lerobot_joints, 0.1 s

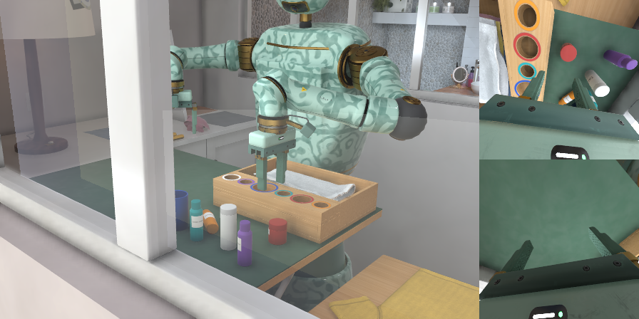R joints 89 51 -81 121 127 -117 53, 404 -208 150, 0 0 -100, -82 57 0, 110. L joints 72 54 -61 107 126 -128 11, 460 287 135, -1 -1 -100, 99 11 -1, 54. Torso joints 348. Base. Camera 1199 1058 517, -61 -73 -30, -77 64 1
{"right_j1.pos": 88.7, "right_j2.pos": 51.4, "right_j3.pos": -80.7, "right_j4.pos": 121.4, "right_j5.pos": 127.0, "right_j6.pos": -117.0, "right_j7.pos": 53.2, "right_grip.pos": 100, "left_j1.pos": 72.3, "left_j2.pos": 54.2, "left_j3.pos": -61.2, "left_j4.pos": 107.1, "left_j5.pos": 125.7, "left_j6.pos": -128.2, "left_j7.pos": 10.6, "left_grip.pos": 50, "t1.pos": 348.1, "forward.pos": 0.0, "left.pos": 0.0, "turn_left.pos": 0.0}

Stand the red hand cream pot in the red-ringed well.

{"right_j1.pos": 88.7, "right_j2.pos": 51.4, "right_j3.pos": -80.7, "right_j4.pos": 121.3, "right_j5.pos": 127.0, "right_j6.pos": -117.0, "right_j7.pos": 53.2, "right_grip.pos": 100, "left_j1.pos": 69.9, "left_j2.pos": 55.1, "left_j3.pos": -59.8, "left_j4.pos": 104.9, "left_j5.pos": 123.0, "left_j6.pos": -126.7, "left_j7.pos": 6.7, "left_grip.pos": 50, "t1.pos": 348.1, "forward.pos": 0.1, "left.pos": 0.0, "turn_left.pos": 0.0}
